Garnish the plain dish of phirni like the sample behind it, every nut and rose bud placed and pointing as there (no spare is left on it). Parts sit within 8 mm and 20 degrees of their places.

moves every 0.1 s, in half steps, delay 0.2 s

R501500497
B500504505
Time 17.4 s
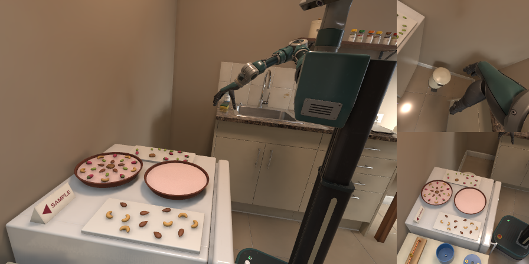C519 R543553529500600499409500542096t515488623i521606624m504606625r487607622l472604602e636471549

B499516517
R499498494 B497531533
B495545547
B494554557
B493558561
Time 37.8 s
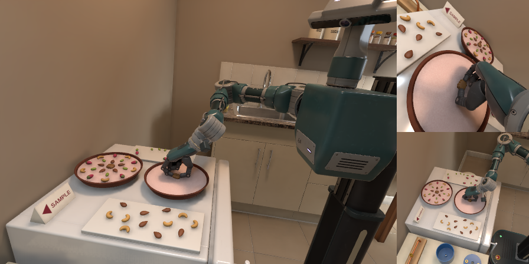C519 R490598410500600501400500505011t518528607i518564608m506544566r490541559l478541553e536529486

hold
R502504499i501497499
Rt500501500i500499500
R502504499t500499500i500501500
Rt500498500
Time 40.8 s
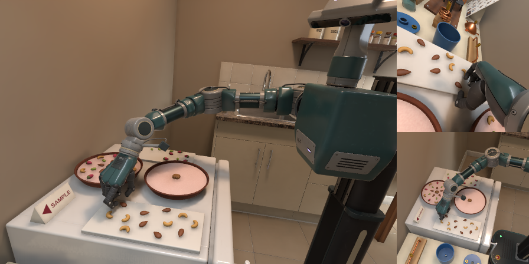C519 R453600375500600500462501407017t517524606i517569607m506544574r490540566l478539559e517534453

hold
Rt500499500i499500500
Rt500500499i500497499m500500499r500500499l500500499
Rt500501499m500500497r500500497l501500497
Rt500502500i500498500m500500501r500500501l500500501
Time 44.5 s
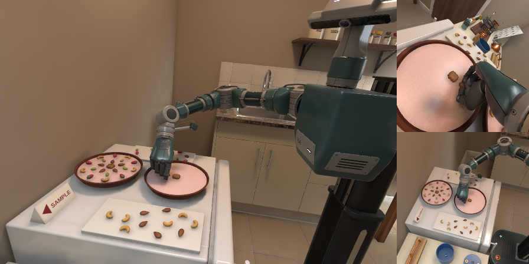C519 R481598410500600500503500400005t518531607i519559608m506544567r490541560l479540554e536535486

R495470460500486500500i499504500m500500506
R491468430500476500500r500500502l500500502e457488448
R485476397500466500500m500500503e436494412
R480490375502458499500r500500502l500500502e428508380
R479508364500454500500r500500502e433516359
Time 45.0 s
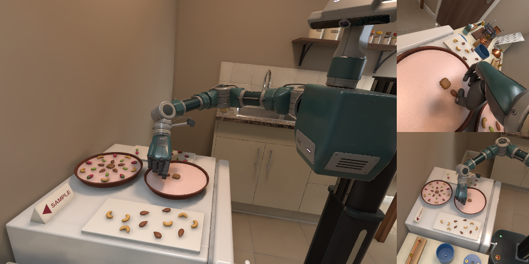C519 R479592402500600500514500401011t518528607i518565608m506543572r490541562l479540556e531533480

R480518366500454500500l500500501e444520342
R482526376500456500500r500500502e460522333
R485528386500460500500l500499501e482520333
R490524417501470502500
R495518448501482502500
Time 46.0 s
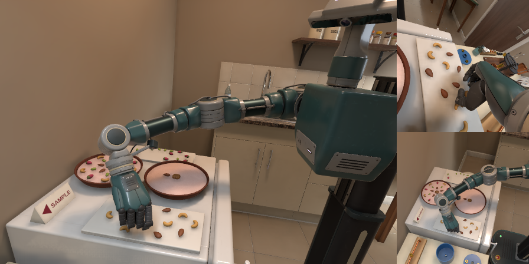C519 R470599356500600501565500424011t518528607i517565608m506543574r490541566l478539559e515539420

hold
hold
R504498503
hold
hold
hold
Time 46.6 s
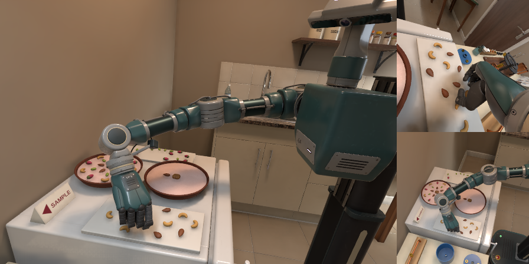C519 R470599356500600501564501424011t518528607i517565608m506543574r491541566l479539559e515539421

R510512502
R515524503500502500500
R513524502
R507516501
hold
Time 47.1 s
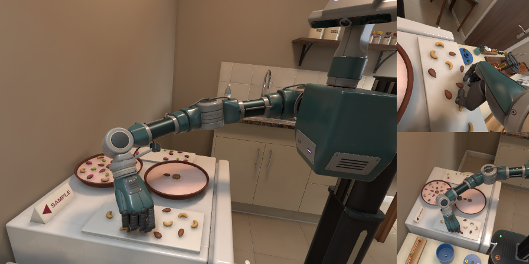C519 R472602357500600501564501423011t518528607i517565608m506543574r491541566l479539559e515540423

R502502499
hold
hold
Rt500503500i500497500
R503498501t500505500i501495500
hold
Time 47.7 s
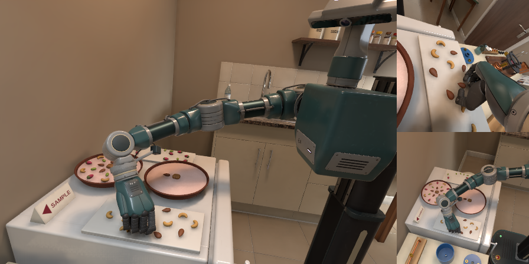C519 R472603357500600501564500423011t518528607i518565608m506543574r491541566l479539559e515542423

Rt500503500i501495500
Ri500495500
Rt500502499i500495500
Rt500498499i500499499
Rt500501498i500498498m500500498r500500498l500500499
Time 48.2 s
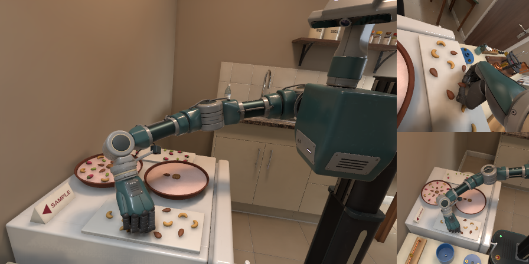C519 R472603357500600501564500423003t518533607i518558608m506543574r491541566l479539559e515542423

Rm500500497r499500497l500500497
R504498498t500504499i500498499m500500497
R505488502m500500497r500500497
R507476510i500497499m500500497r500500497l501501498
R516466535500506500500m500500497l501501498e498480564
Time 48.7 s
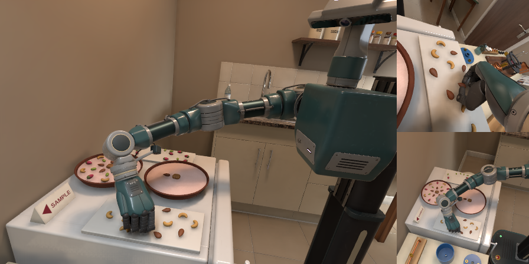C519 R472603357500600501564500423002t518533606i518558607m506543571r490541563l479539557e515542423

R527460560498510501500m500500497r500501498l500501498e501474606
R539462592498514501500
R549472614500518500500
R553484623500520500500e547490649
R555494622500520500500e559490638
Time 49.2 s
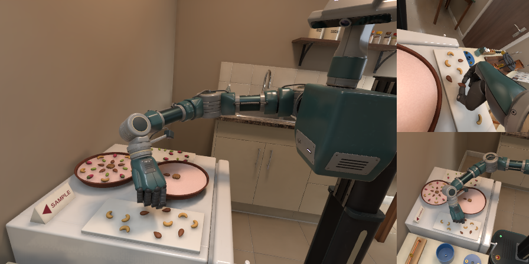C519 R479594372500600500557501418002t518534606i518558608m507544567r490541560l479540554e515537444

R556502620501520497500e568492625
R554508616501518497500e574496610
R545512598502516499500e568500586
R535518574502512499500e558504562
R520518542
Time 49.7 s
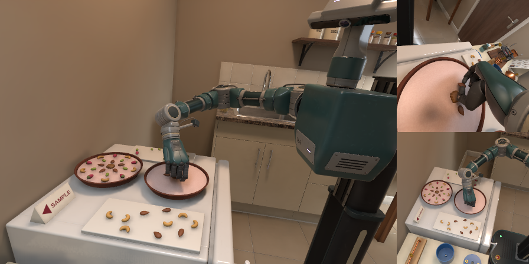C519 R492594402500600500543500410002t518534606i518558608m507543567r490541560l478540554e532534481

R509514518500502500500
R504508503500502500500
hold
R502498499502500499500
hold
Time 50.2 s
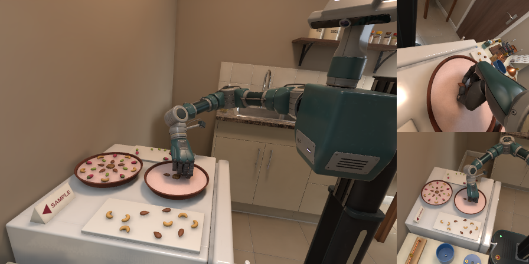C519 R497597413500600500537500407002t518534606i518558608m507543567r490541560l478540554e541535490

Ri501496498r500501499l500500499
hold
hold
R500500496
hold
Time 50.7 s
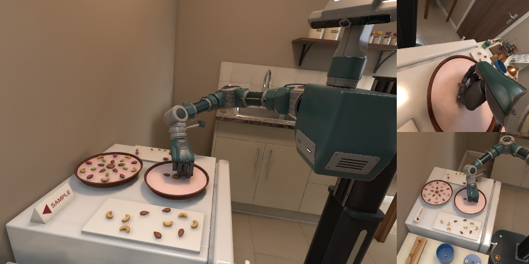C519 R497597413500600501537501407002t518534606i519558608m507543567r490542559l478540553e541535490

hold
hold
Rt500501500i500498499
R504500498t500501500i500499500
Rt500499500i500501500
Rt500498500i500502500
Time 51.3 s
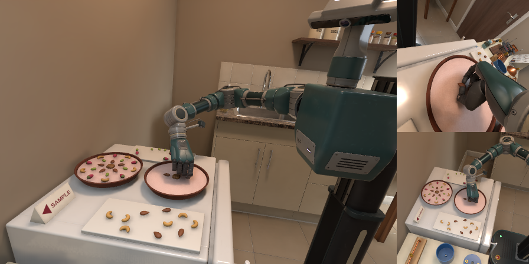C519 R497597413500600501537501407002t518534606i519558608m507543567r490542559l478540553e540535490

Rt500497500i500503500
R501496497t500496500i499505500m500500501r500500501l500500501
R501490497i499506500m500500504r500500502l501499502
R502482495500498500500m500500506l501498503
R501478481500492500500r500500502l501498503
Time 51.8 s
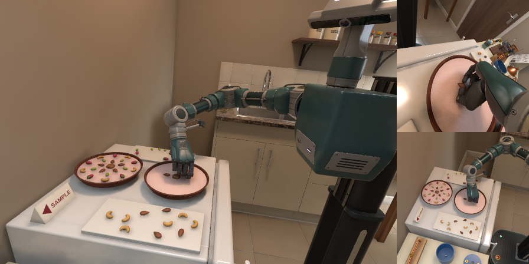C519 R497597413500600501537501407006t518531606i518561608m507543567r490542559l478540553e540535490

R502478461500484500500m500500504r500500502
R502486427500468500500l500500502e448498444
R502496397500452500500r499500502e429506411
R502500375500442500500e420510382
R504500365500438500500r500500502l500500501e425510361
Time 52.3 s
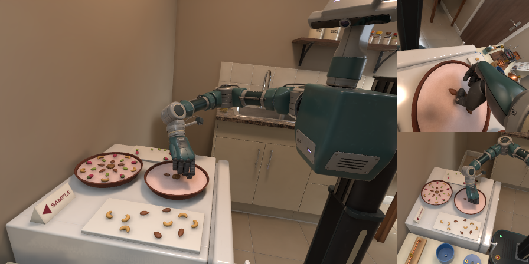C519 R497593405500600501549500413010t518529606i517565608m507543574r490542562l479538557e534534483

R505504364500438500500r500499501e434508345
R506510366500438500500r500499501l500501501e451512334
R506516373500440500500r500499501e470512331
R505520385500446500500e490512338
R504520417500462500500r500499501e502506379
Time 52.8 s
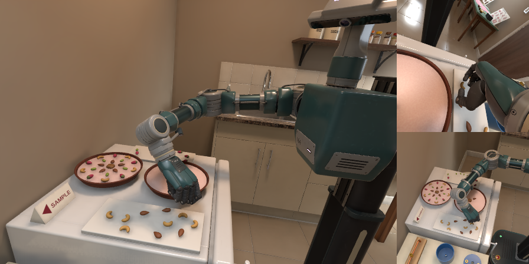C519 R497594370500600501588500453010t518529606i517566608m507543574r490541565l478538559e516536445

R505514450500478500500e505508419
R502506478501490502500e506502463
R502502495499496503500
hold
hold
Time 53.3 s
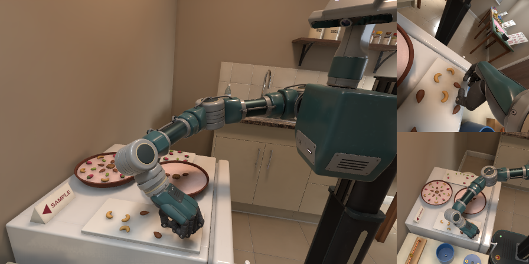C519 R498598351501600501598500482011t518529606i517566608m507543574r490540566l478539559e515538417

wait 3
R503500501
hold
hold
R506512508500502500500
R509526513500504500500e502528512
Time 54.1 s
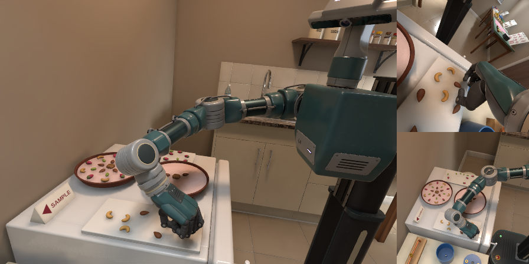C519 R497599351500600501598500483011t518529606i517566608m507543574r490540566l478539559e515538417

R506526511e506530511
R504516503e504522500
hold
R504502498
hold
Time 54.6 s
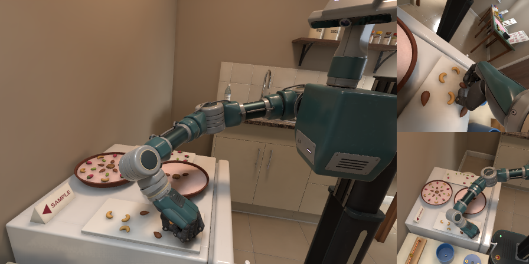C519 R498604353500600501598500481011t518529606i518565608m507543574r490540566l478539559e515543420

hold
R503498501t500503500i500497500
Rt500505500i501495500
hold
R502498499i501495500
Ri500495500
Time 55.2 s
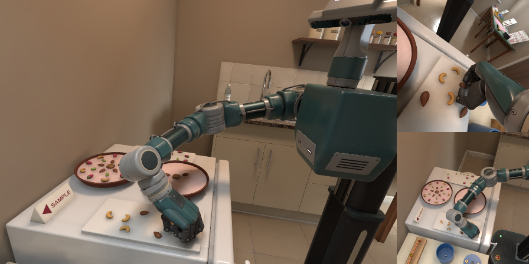C519 R498603353500600501598500481006t518532606i518562608m507543574r490540566l478539559e516543420

Rt500501500i500495500
Rt500498499i500499499
Rt500501498i500498498m500500498r500500498l501500499
Rm500500497r500500497l501500497
R501498502t500504499i500498499m500500497
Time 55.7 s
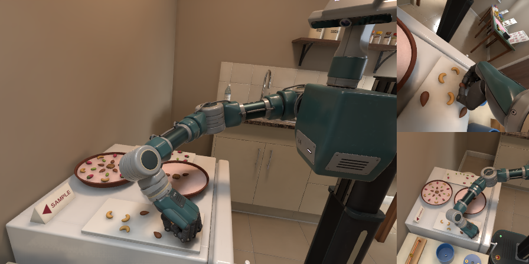C519 R498603353500600501598500481002t517533607i518558608m507543574r490540566l478539559e515543420

R500490504t500502500m500500497r500500497
R498478513500502500500i500497499m500500497r500500497l500500498
R493466538500506500500t500502499m500500497l500500498
R484460569500510500500t500503499m500500497r500501498l500501498
R475464603500516500500e497478598
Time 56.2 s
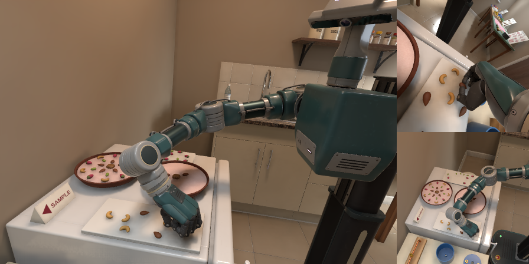C519 R498600355500600501598500480002t517534606i518558608m507543569r490540561l479539556e515542421

R470474624500520500500t500502499m500501499r500501499
R469488634502520499500
R469502631502520499500e525500600
R473512609500516500500m500500501e521498575
R480518583500512500500
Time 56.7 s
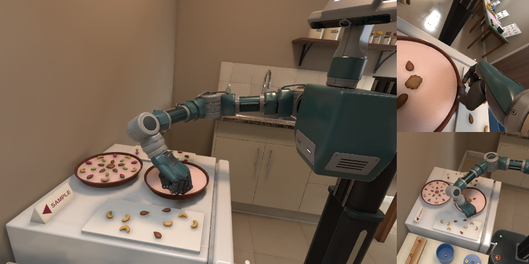C519 R491593385500600501594500465002t517534606i518557608m507544567r490541560l478540554e516538448

R490516546502508499500
R497512520
R500506504
hold
hold
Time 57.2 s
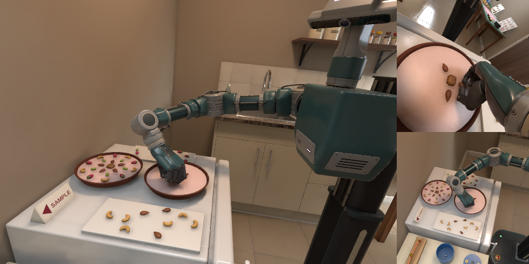C519 R487597401500600500590500457002t517534606i518557608m507544568r490541560l478540554e521539461

R502502499i500498499r500500501
Rt500501500i500499500r500500501
Rt500499500i500501500r500500499
Rt500498500r500500499
Rt500497501i500503500
R500496496500502500500t500497500i500503500
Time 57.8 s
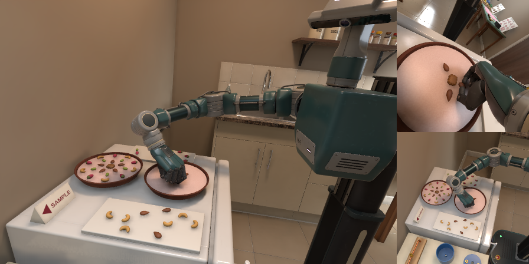C519 R487598401500600501590500457002t517534606i518558608m507544568r490541560l478540554e521539461

R497490486500508500500t500496500i499506500m500500503r500500502l500500502
R490482472500518500500t500498500i499505500m500499504r500499503l500500503
R475480448501536502500m500500505r500498503
R464480426501552502500r500499503
R456492412501562502500m499500502l500500502e486498460
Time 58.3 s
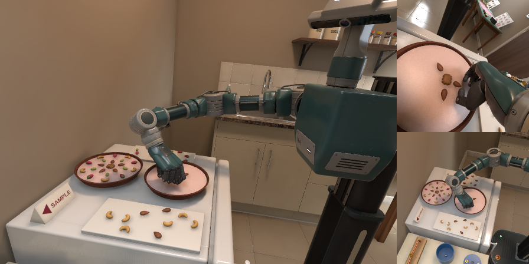C519 R484595397500600501586500448010t517529607i518564608m507543571r490540562l478540556e520539460

R453504405499566503500r500500502e487500457
R454514409499564503500m500500501r500500502e489508458
R461520417498558501500m500500501r500501502l501499501e492512459
R473520440498544501500l501499501
R482514462499528503500
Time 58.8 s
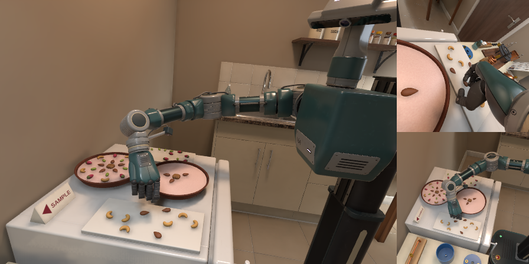C519 R472595374501600501544501410010t517529607i517565608m506543574r490539565l478540559e517539449

R492508481
R499502494499504503500
hold
hold
R510514497
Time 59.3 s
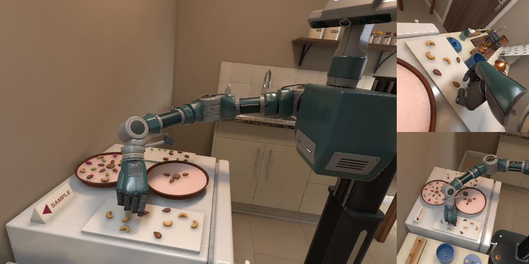C519 R468598367500600500528500404010t517529607i517565608m506543574r490540566l479539559e516541445

R516526496
R512526498
R504516500
R502508499
hold
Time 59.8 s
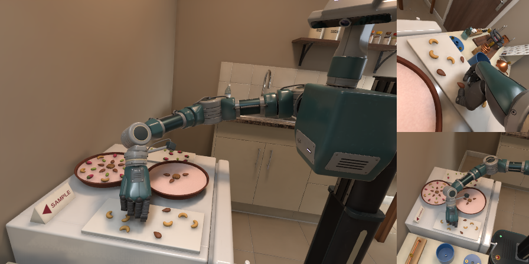C519 R470602367500600500528500404010t517529607i517565608m506543574r490540566l479539559e517543446

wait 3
Rt500505500i501495500
hold
Ri500495500
Ri500495500
Rt500501500i500495500
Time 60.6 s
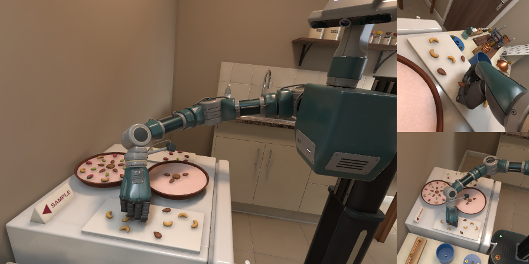C519 R470603367500600500528500404004t517533607i518561608m506543574r490540566l479539559e517544445

Rt500498499i500499499
Rt500500498i500498498m500500499r500500499l500500499
Rm500500497r500500497l500500497
R504494500502502499500t501503499i501497499
R505482502500504500500m500500497r500500497
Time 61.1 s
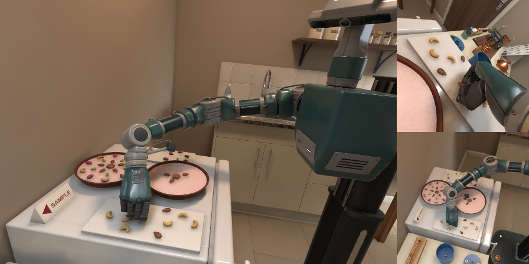C519 R470603367500600500528500404003t517532606i518558607m506543574r490540566l479539559e517544445

R512470514500512500500m500500497r500500497l500500498
R525460534501528502500i500497499m500500497l500500498e513468572
R540458558501546502500t500502499m500500497r500501497l500501498e531460610
R552466577501562502500i500496499l500501498e550456630
R562480587500570500500t500503499m500501498e561452626
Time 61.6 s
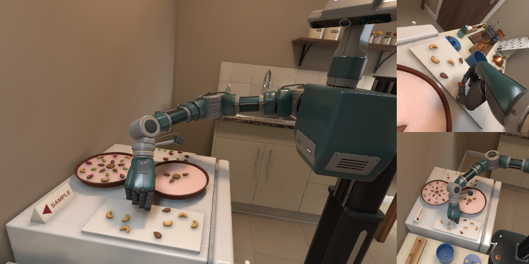C519 R473598371500600501517501402002t518534606i519558608m506543569r491540561l479539555e518540454

R566494587498574501500e572456616
R564508584498572501500e573468595
R561516577499566498500e570488578
R549518563499554498500
R533516541500538500500
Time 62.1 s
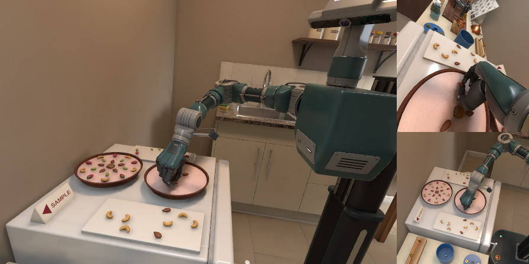C519 R490594396499600501451500413002t518534606i518557608m506544566r491541560l478540554e535528486

R517510520500522500500
R507504505
hold
hold
hold
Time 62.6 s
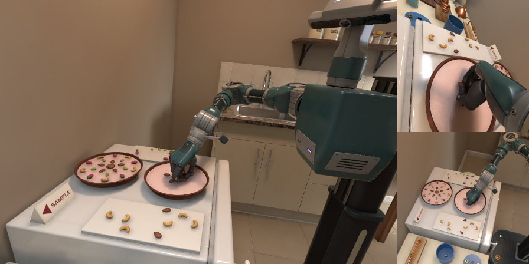C519 R496597404500600500431500428002t518534606i518557608m506544566r491541560l478540554e545531495

R502502499t500502499i501497498
Rt500501500i500499500
Rt500499500i500501500
Rt500498500
Rt500498500i500502500
R501496497t500497500i500503500
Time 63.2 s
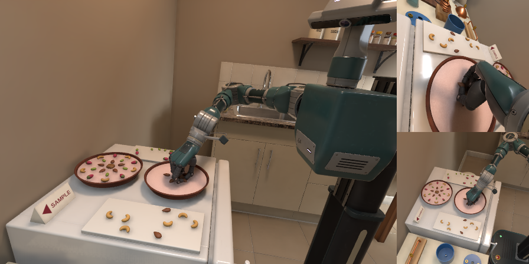C519 R496598404500600500431500428003t518533607i518558609m506544566r491541560l478540554e545531495

R501490493t500495500i499507500m500500501r500500501l500500501
R499482485t500497500m500499504r500500502l500500502
R493478461500502500500i499504499m500500505r500500504
R487480432500504500500m500500505
R479488400500506500500m500500504r499500503l500500502e428502427
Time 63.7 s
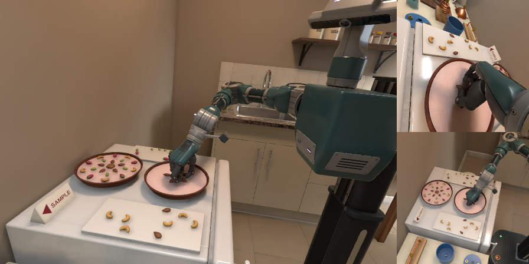C519 R496596403500600500431500428011t518528606i518564608m506544568r491541560l478540554e545530494

R473496379500506500500m500500502
R471502371501506502500m500500502r500500502
R472508370501506502500l500500502
R476516377498506501500e447522386
R478520389498506501500e460520394
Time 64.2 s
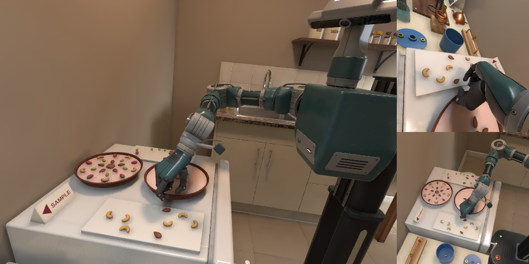C519 R489594374500600501427501431011t518528607i517566608m506544573r490541565l478540557e526532473

R483520421r500499501l501499501e476520420
R490514451501504502500e488516452
R496506480e496508480
R502502495498500501500e500504496
hold
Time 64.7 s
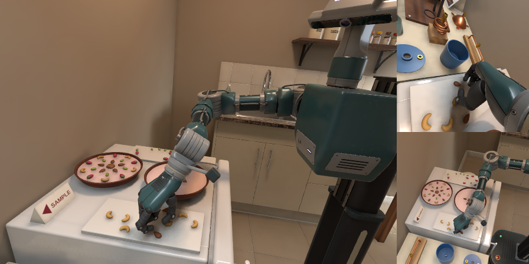C519 R483598352500600501424501435011t518528607i517566608m506544574r490540566l479539559e516537449

hold
R504514491
R506526486
R505526488
R503516496
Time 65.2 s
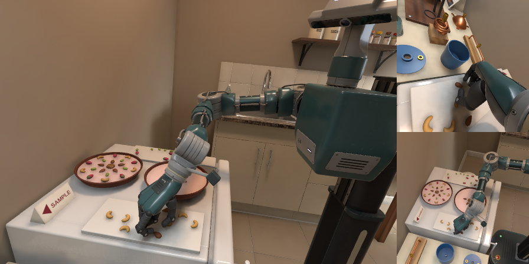C519 R484600351500600500425500434011t518528607i517566608m506544574r490540566l479539559e516538448

R503508501
hold
R502500499
hold
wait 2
Rt500505500i501495500
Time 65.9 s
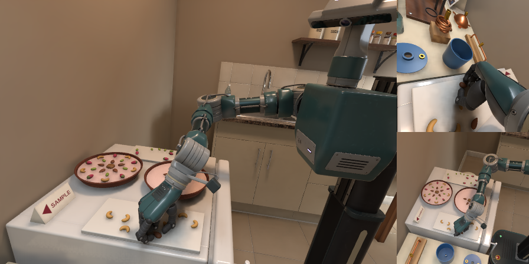C519 R484604350500600500425501434011t518528607i517566608m506544574r490540566l479539559e517541447

hold
hold
Ri500495500
Rt499501500i500495500
Rt499502500i500495500
Rt500499499i500499499
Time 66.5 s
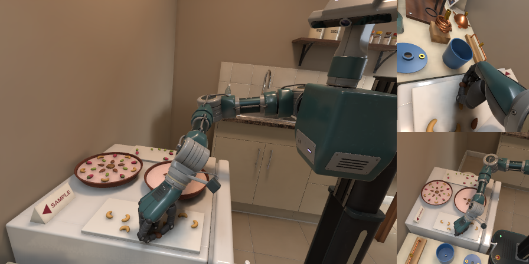C519 R484604350500600500425501434004t518533607i518560608m506544574r490540566l479539559e517541447

Rt501501498i501498498m500500499r500501498l500500499
R503494501t501502498m500500497r500500497l500500497
R502484504t500503499i500497499
R502470521500506500500m500500497r500500497
R504460550500516500500m500500497r500500497l500500498e506474542
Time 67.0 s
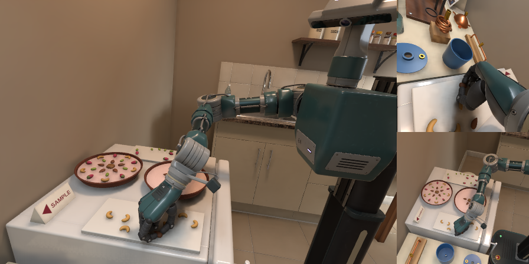C519 R484603350500600501425501434003t518533606i519558607m506544573r490540565l479539558e517541447

R505460583500526500500t500503499i501496498m500500497l500501498e517474570
R508468611500532500500m500500497r500501498e529478591
R511480628500538500500
R509490633502540499500
R509498633502540499500m500500499r499501498l500500499e557498592
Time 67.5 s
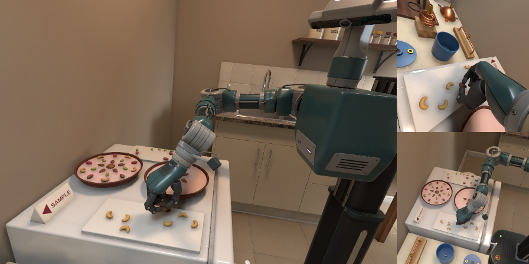C519 R485594367500600500414500448002t518534606i519558608m506544568r491540561l479540555e520535461

R509500633503540501500e563492589
R511502628503538501500e566490583
R510504619502536499500
R507510596502530499500
R505518565502520499500
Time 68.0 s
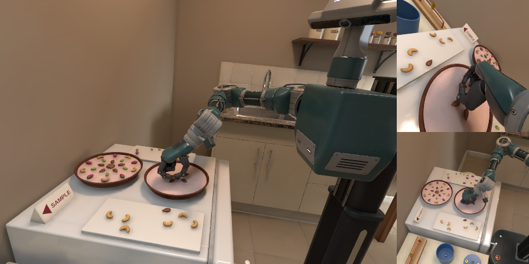C519 R488593403499600500402500482002t518534606i519558608m506544567r490542559l478540554e536534486

R502520535502510499500
R502516512
R502510499
hold
hold
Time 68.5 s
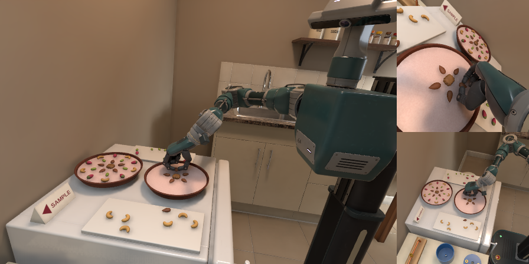C519 R489597419500600501400500499002t518534606i519558608m506544567r490542559l478540554e546535494

R502498499
hold
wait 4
R503500496t500501500i500498499
R503502496t501500500i500499500
R501502497t500499500i500501500
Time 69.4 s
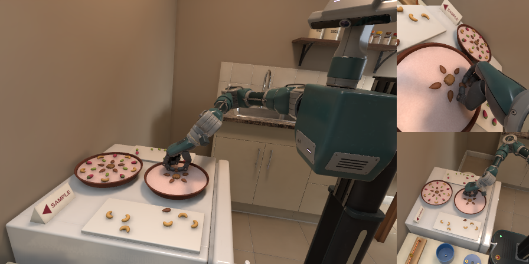C519 R489598419500600501400500499002t518534606i519558608m506544567r490542559l478540554e546535494

Rt500498500i500502500
R501498497t500497501i500503500
R501494497t499495501i499506500m500500502r500500501l500500501
R500488500t499497500m500500504r500499504l501499503
R492484506m500500506r500499505l501498503
